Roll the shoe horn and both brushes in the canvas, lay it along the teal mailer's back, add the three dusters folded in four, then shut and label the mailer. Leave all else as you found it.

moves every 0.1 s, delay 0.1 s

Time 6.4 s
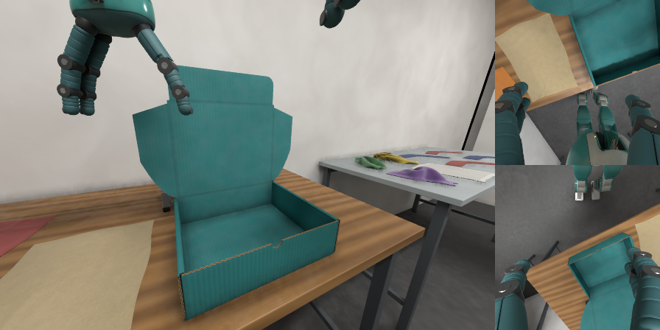C515 R536480286500600499400500499126t500425646i512574647m488574647e603449272 L460494312500600500600500501126t500575645i512426647m488426647e399458274 E498515

E401500
E386500
E389500
E411500
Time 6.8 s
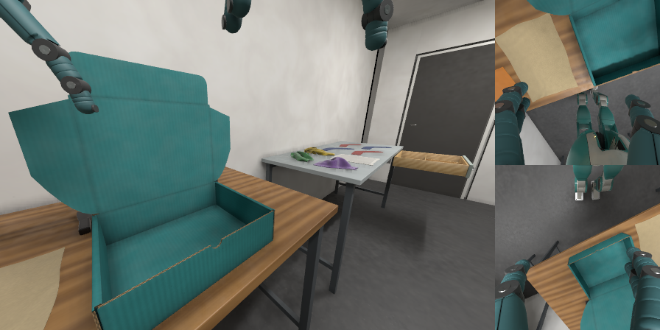C515 R516479294500600499405500469126t500425646i512574647m488574647e584449300 L435494296500600500595500531126t500575645i512426647m488426647e389458241 E474515

E445500
hold
hold
hold
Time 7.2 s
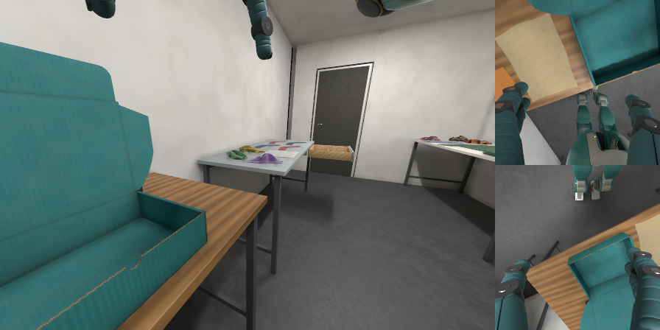C515 R494482292501600499422500437126t500425646i512574647m488574647e555452323 L418497264500600500578500563126t500575645i512426647m488426647e394461197 E460515

hold
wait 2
E501500
E514502
E537506
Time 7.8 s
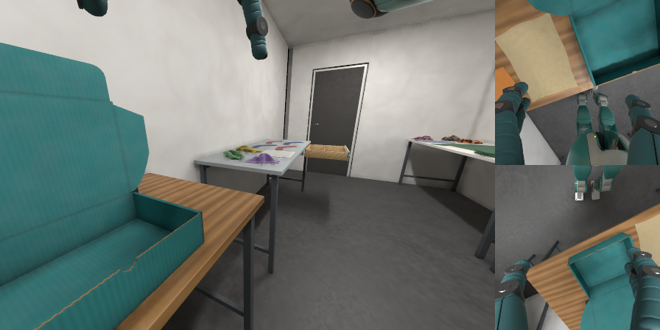C515 R492482292501600499423500436126t500425646i512574647m488574647e553452323 L417497263500600500576500565126t500575645i512426647m488426647e395461195 E461515

E568511
E598515
E624519
E644522
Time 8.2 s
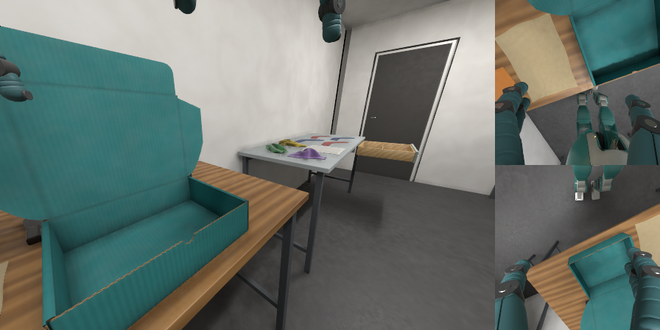C517 R504476293500600499410500456126t500425646i512574647m488574647e571445309 L424490283500600501590500544126t500575645i512426647m488426647e387454222 E482518

E655523
E656523
E649522
E634520
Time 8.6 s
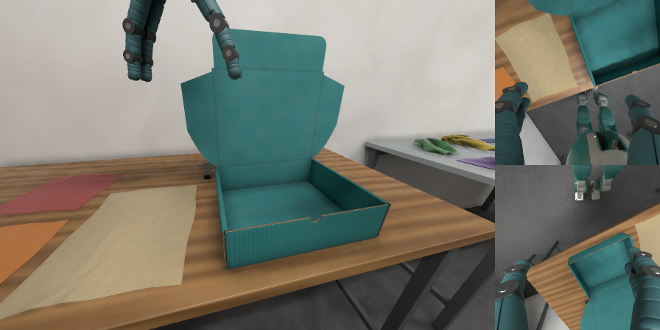C523 R546476278500600499402500520126t500425646i512574647m488574647e608445250 L476490319500600500598500480126t500575645i512426647m488426647e409454294 E521524

E611517
E580512
E547507
hold
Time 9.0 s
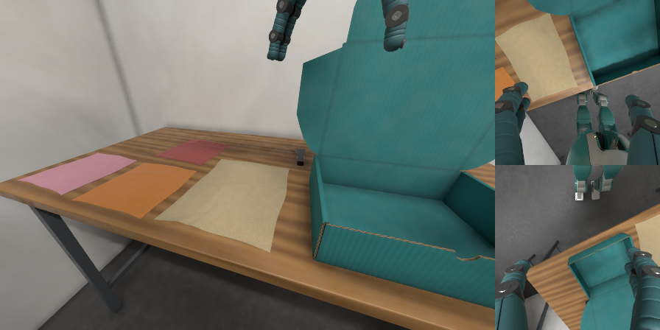C527 R567474249499600499425500566126t500425646i512574647m488574647e607444193 L528489319500600500575500434126t500575645i512426647m488426647e457453331 E544528

hold
hold
hold
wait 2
L495501505500496500500e492495501
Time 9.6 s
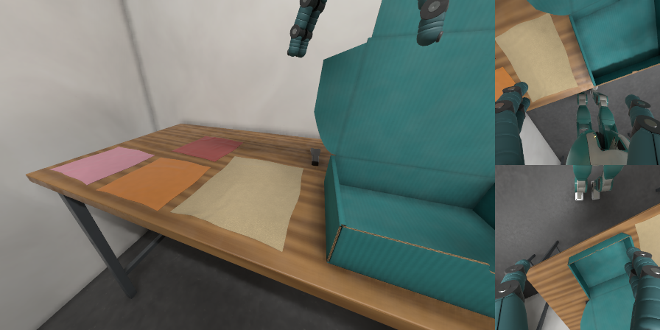C528 R567476242499600499431500572126t500425646i512574647m488574647e602445184 L532490315501600500570500428126t500575645i512426647m488426647e463454333 E546528

L489503512500492500500e483492502
L483505520500487500500e477495503
L479506525500484500500
L478507526500483500500
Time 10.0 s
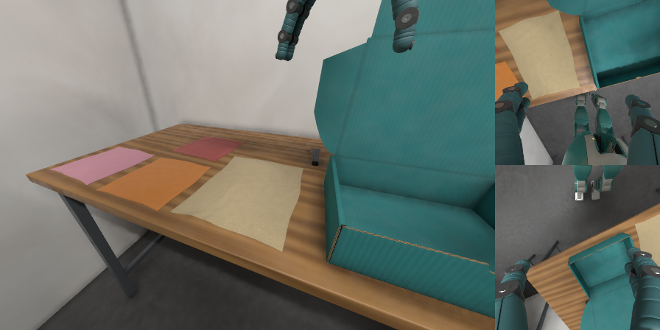C528 R566475242499600500431500572126t500425646i512574647m488574647e602445183 L527491322500600500580500439126t500575645i512426647m488426647e454452334 E546528

L477508527500482500500
L477507527500482500500
L477507527500482500500
L477507527500482500500
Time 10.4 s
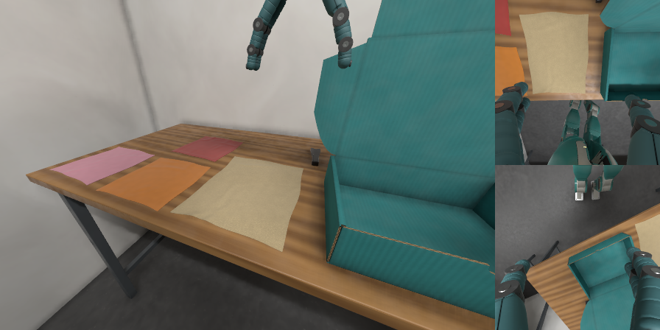C528 R567476242499600499431500572126t500425646i512574647m488574647e602445183 L517495334501600500593499463126t500575645i512426647m488426647e442454335 E546528

L478507526500483501500
L482506521500486501500
L487504515500490500500
L494502507500495500500
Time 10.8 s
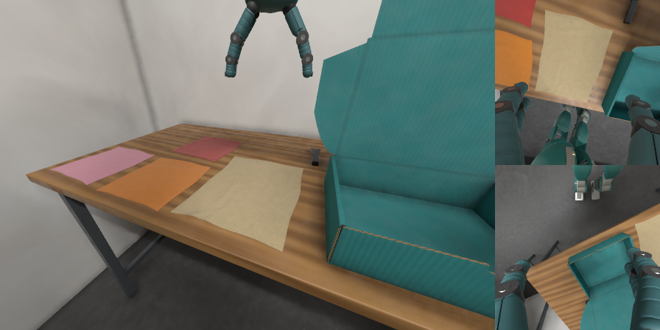C528 R567476242499600499431500572126t500425646i512574647m488574647e602445183 L508498344500600500599500486126t500575645i512426647m488426647e435454334 E546528

hold
L500500500
hold
hold
L501501502500497500500
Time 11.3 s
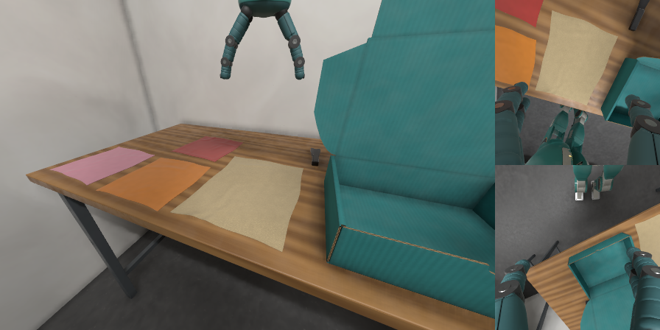C528 R567476242499600499431500572126t500425646i512574647m488574647e602445183 L507498345500600500599500489126t500575645i512426647m488426647e434454334 E546528

L502503505500494500500
L503505508500491500500
L504506510501488500500
L504507513501485500500
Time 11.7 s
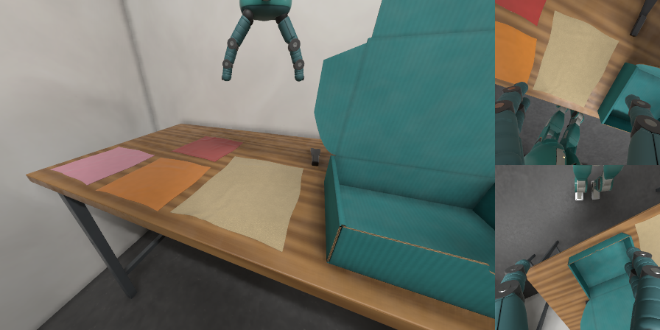C528 R567476242499600499431500572126t500425646i512574647m488574647e602445183 L508499348500600500600500500126t500575645i512426647m488426647e436455335 E546528

L504509514500483500500
L504509515500482500500
L505509515500483500500
L505508514500483500500
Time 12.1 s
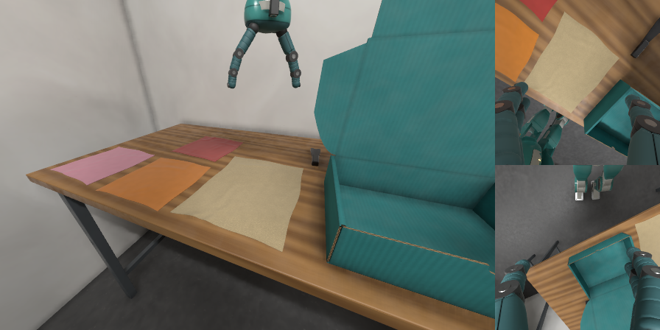C528 R567476242499600499431500572126t500425646i512574647m488574647e602445183 L510503354500600500597500525126t500575645i512426647m488426647e439457335 E546528

L505509514501482500500
L505509515501482500500
L504509515500483500500e509500501
L504509515500483500500
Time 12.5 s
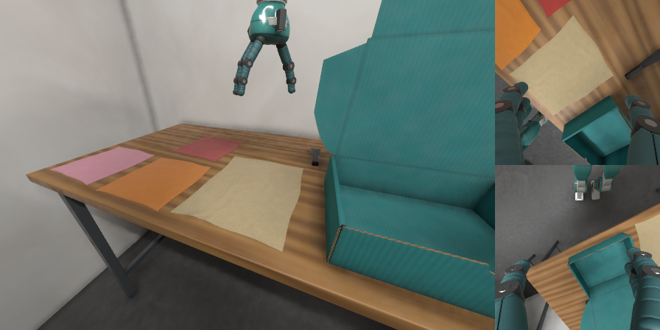C528 R567476242499600499431500572126t500425646i512574647m488574647e602445184 L512507361500600500586500551126t500575645i512426647m488426647e443458336 E546528

L505508514501482500500
L505508514501482500500
L505509515500483500500
L504509515500483500500
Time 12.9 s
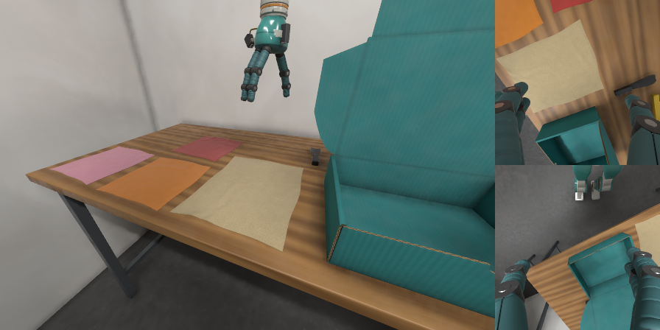C528 R567475242499600499431500572126t500425646i512574647m488574647e602445184 L514511367500600500569500572126t500575645i512426647m488426647e447460336 E546528

L505509515500482500500
L505509515501482500500
L505509514501483500500
L504508513500484500500
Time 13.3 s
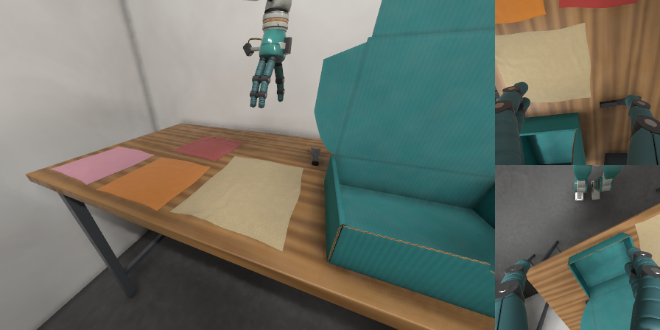C528 R567475242499600499431500572126t500425646i512574647m488574647e602445184 L516515374500600500547500588126t500575645i512426647m488426647e453462336 E546528

L503506511500486501500
L503505509501490501500
L502503506501494500500
L501501503500497499500
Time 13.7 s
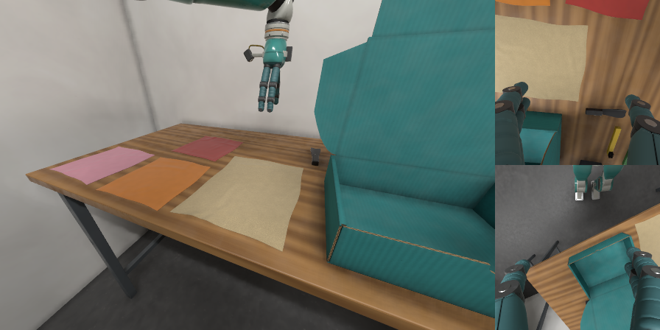C528 R567475242499600499431500572126t500425646i512574647m488574647e602445184 L517517378499600500530500595126t500575645i512426647m488426647e457463335 E546528

hold
L500500500500500500500
hold
E500498
L500500500 E500482
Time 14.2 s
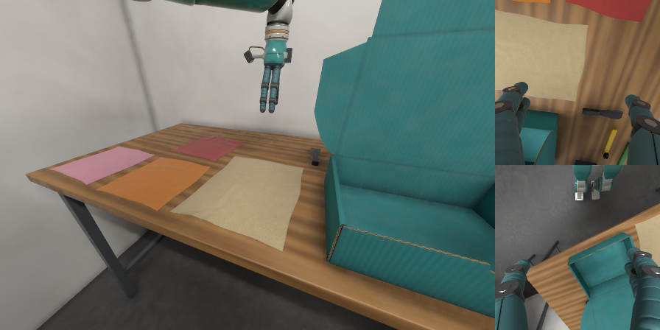C528 R567475242499600499431500572126t500425646i512574647m488574647e602445184 L518517379500600500529500596126t500575645i512426647m488426647e458463335 E546528

E500453
E500423
E500407
E500412
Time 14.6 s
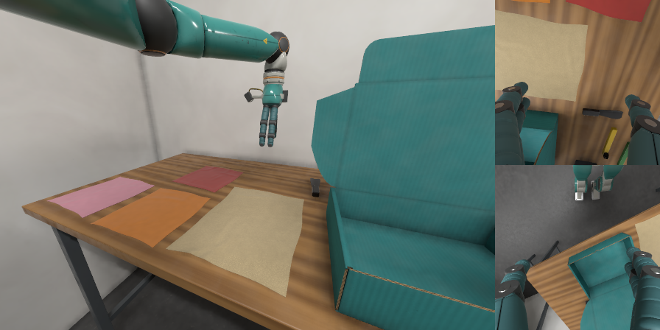C518 R567478241499600499430500572126t500425646i512574647m488574647e603447182 L518520378500600500529500596126t500575645i512426647m488426647e458466334 E546513

E500437
hold
hold
hold
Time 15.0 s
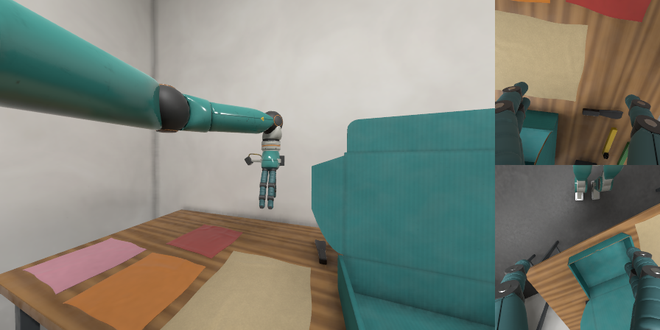C500 R568485244499600499431500572126t500425646i512574647m488574647e604455185 L520528381500600500529500596126t500575645i512426647m488426647e460473337 E546500

hold
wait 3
E488508
E463523
E429544
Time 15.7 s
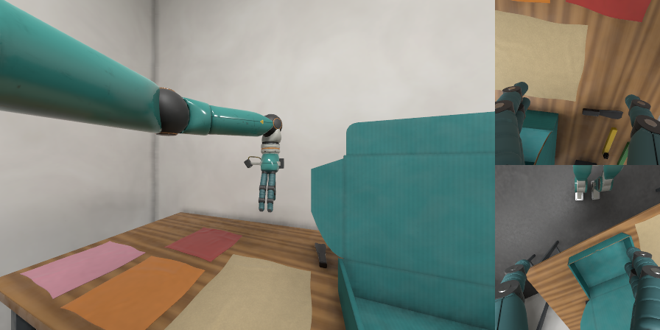C499 R568486244499600499431500572126t500425646i512574647m488574647e604455186 L519528381500600500529500596126t500575645i512426647m488426647e459474337 E544501

E400561
E385570
E387569
E407557
